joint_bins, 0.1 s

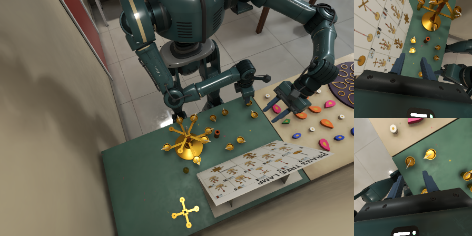R joints 42 -6 -76 91 -142 93 9, 311 160 103, 6 21 -98, 97 -25 0, 50. L joints 63 46 -62 98 -86 75 -41, 486 130 245, 4 -54 -84, -100 -7 0, 41. Torso joints 452. Base. Camera 691 -263 913, -45 8 -89, 36 93 -9

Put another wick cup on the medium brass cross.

131 126 122 121 131 121 132 115 128 128 128 128 128 128 128 96 128 128 128 128
